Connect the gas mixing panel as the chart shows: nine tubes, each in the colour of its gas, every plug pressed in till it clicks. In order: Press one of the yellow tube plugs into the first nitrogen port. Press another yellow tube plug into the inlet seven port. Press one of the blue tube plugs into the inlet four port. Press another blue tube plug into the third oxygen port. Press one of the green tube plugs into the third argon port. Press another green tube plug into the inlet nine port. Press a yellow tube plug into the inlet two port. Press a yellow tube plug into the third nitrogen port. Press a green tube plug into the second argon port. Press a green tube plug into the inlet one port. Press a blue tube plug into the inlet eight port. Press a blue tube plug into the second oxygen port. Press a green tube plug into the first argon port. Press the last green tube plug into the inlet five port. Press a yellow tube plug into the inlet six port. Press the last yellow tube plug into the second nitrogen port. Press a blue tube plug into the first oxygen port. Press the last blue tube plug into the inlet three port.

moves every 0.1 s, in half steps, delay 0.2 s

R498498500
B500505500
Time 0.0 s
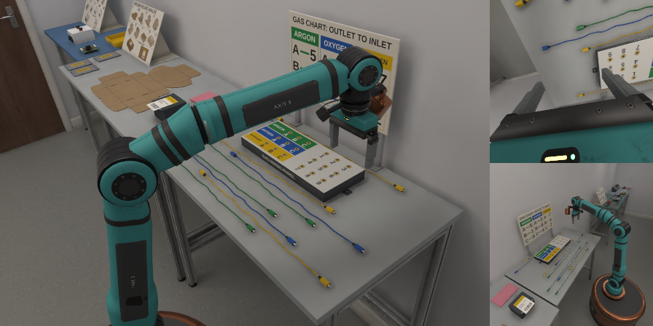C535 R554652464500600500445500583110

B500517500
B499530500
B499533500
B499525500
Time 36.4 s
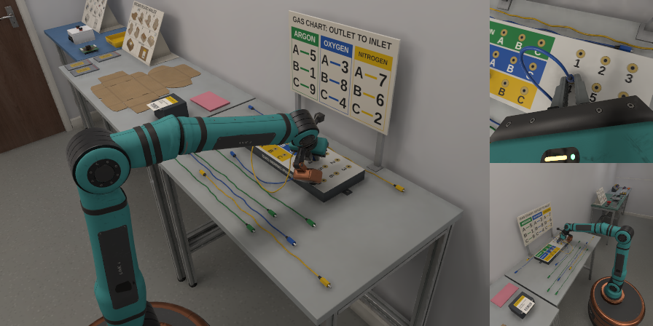C535 R541697530525582552591500458013

hold
hold
hold
R498494500500498500500
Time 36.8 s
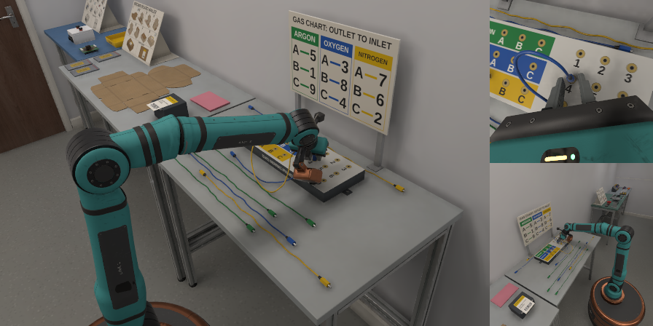C535 R541696529525582552591500458026

R498468500498492500500
R498438498494484502500
R498410498490472505500
R496398496486462505500
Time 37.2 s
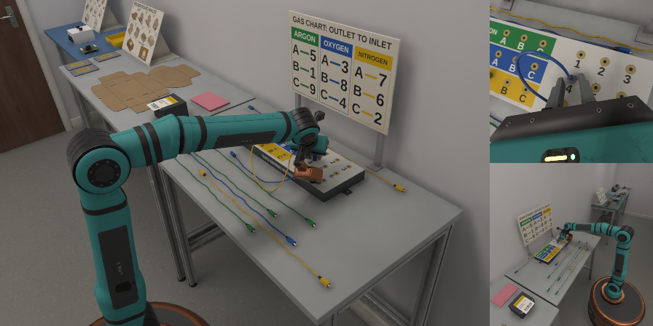C535 R541694529523582552592500460026

R489406491478444505500
R483426485472428504500
R477454481468418502500
R475476479466412498500
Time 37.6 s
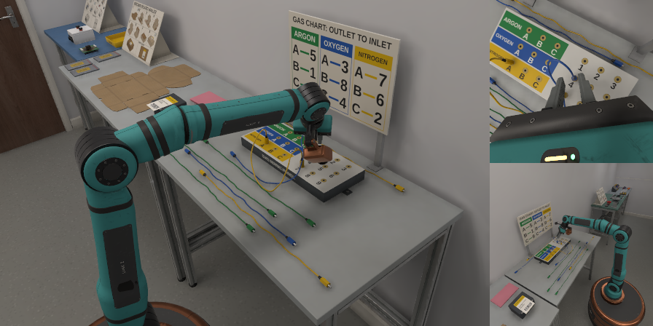C535 R540679528509587548598499483026

R473488480466412494500
R473492480467412490500
R473496480469412486500
R471496482471412482500
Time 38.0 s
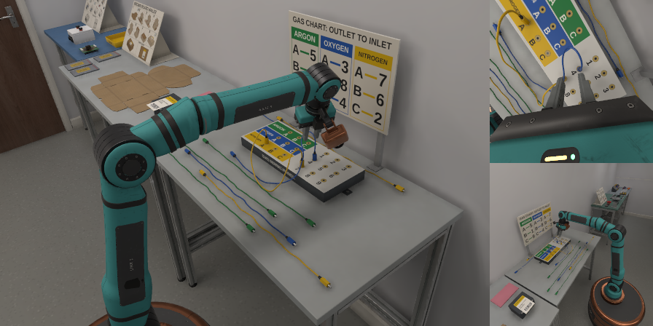C535 R537674525491595530595499532026

R469496486473412478500
R465496490475412475500
R462498496478412473500
R458500504484412469500
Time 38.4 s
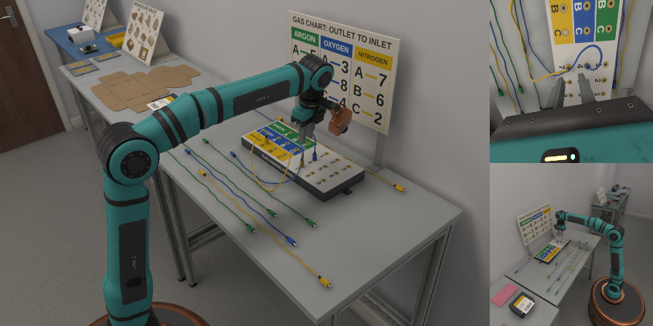C535 R532674523492599509567499574026

R453502511488412467500
R449504517492412466500
R443504523496414466500
R440508529502414466500
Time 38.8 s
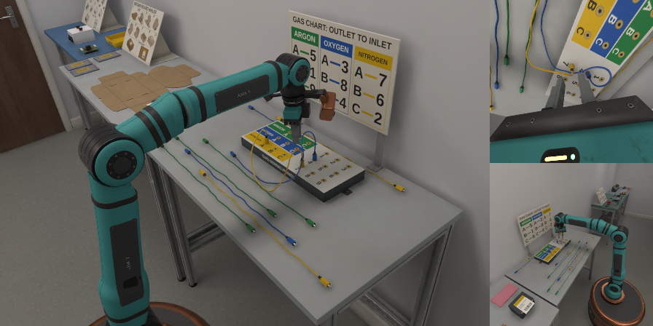C535 R525674524508600499522500598026

R432510536506414466500
R428512540510412467500
R423512548516412469500
R419514555520412471500
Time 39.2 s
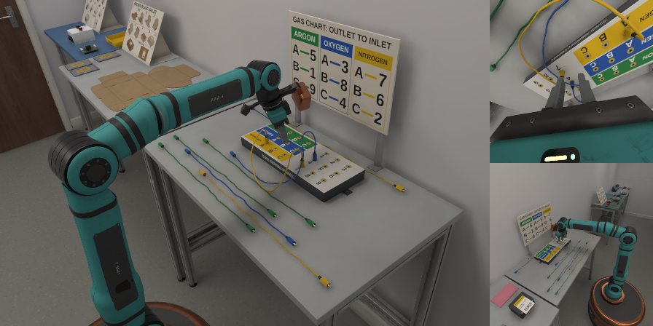C535 R515676529526596507472500596026

R411516561524414473500
R408518565527414476500
R406520567531412480500
R404520568533412484500
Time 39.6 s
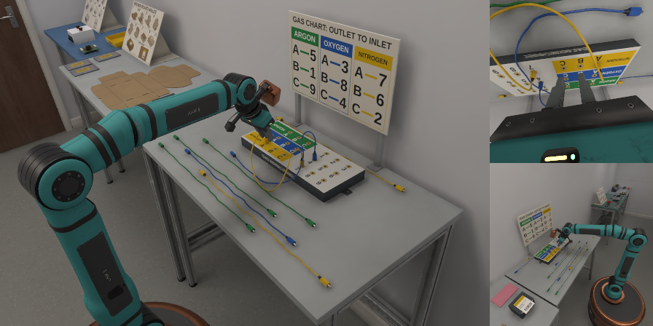C535 R502679538532589532428501570026

R404520568535412488500
R404520568536412492500
R408524565536412498500
R413528559536414502500
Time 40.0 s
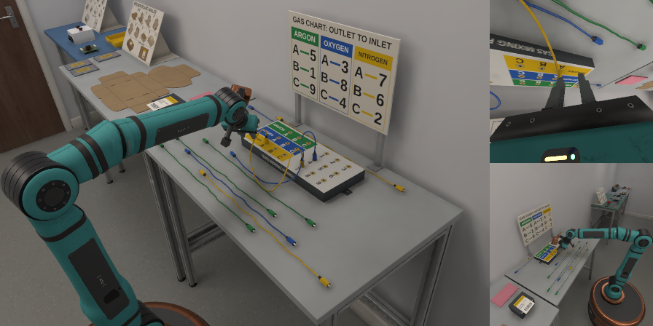C535 R486683550517579559403501526026

R436540544534418506500
R459552526533426508500
R483550511527440511500
R492540502519458509500
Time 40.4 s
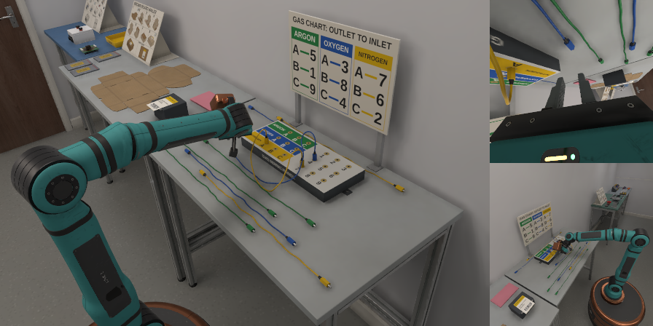C535 R473689559484567573403501478026

R498522498510476507500
hold
hold
hold
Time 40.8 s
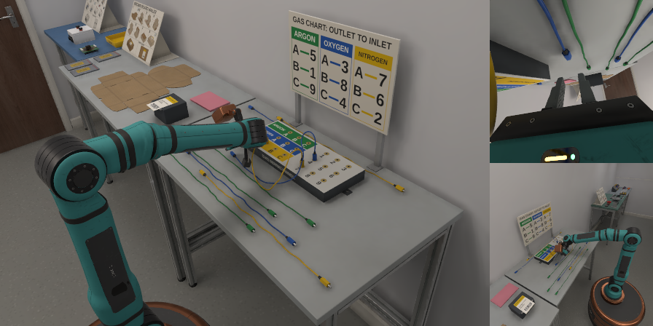C535 R471696560464558573410501456026

hold
R498516498500498500500
R498536498
R498548498500496500500
R498548500
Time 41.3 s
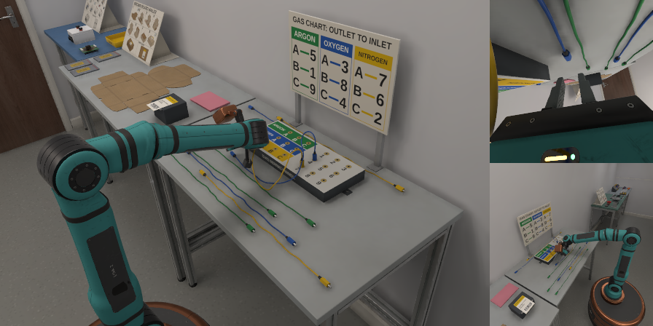C535 R471696560463557573411500455026

R498542500
R498532498
R500518498
hold
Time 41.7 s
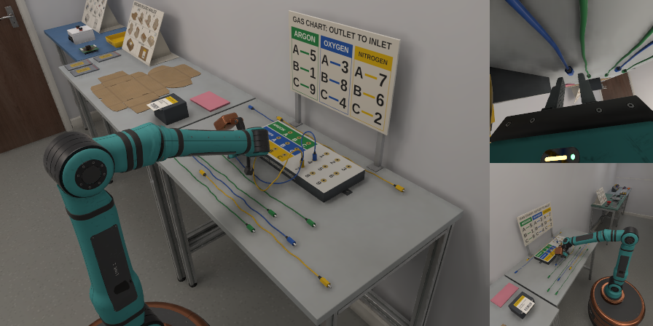C535 R471705560462557572412500453026

hold
R498498498500500500474
R498498498
hold
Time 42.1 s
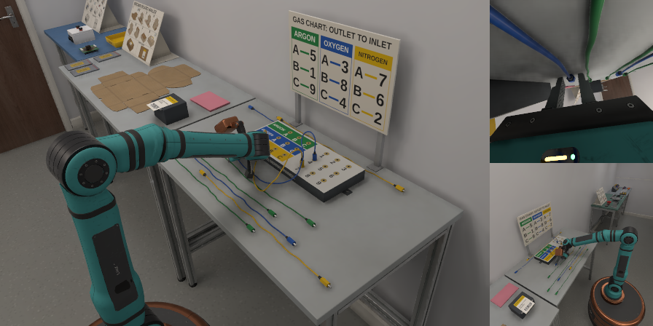C535 R471707560462557572412500453026

hold
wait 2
R500470498498498498500
R500438498494494496500
R506408498485488491500
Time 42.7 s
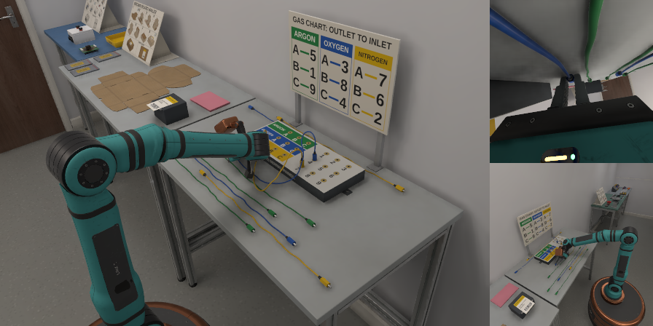C535 R471707560462558572412500453013

R514396495479482487500
R532404494471474482500
R549418489465468476500
R563432486460464470500
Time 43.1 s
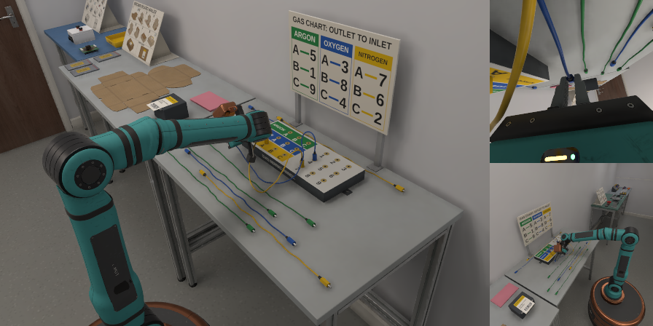C535 R473693560460565564415500447013

R569440484460462464500
R571448484462460462500
R573452484464460460500
R573458482466460458500
